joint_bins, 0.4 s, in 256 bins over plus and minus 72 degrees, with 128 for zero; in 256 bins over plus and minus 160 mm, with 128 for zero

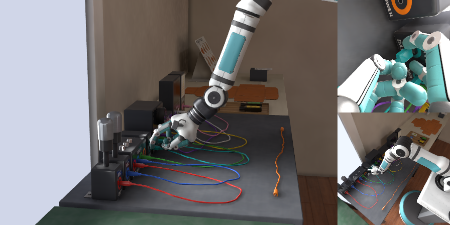R joints -12 67 93 16 -25 66, 742 110 33, 70 2 -72, 23 -95 20, 30, tips 0 14 125, 34 -11 146, 21 30 146, 15 -10 104, 22 8 80. Torso joints 813. Base. Camera 407 1730 519, 18 -96 -21, -98 -19 0

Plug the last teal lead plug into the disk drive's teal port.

128 128 129 128 128 128 64 128 128 126 128 128 128 128 128 128 128 128 128 128 128 128 128 128 128 128
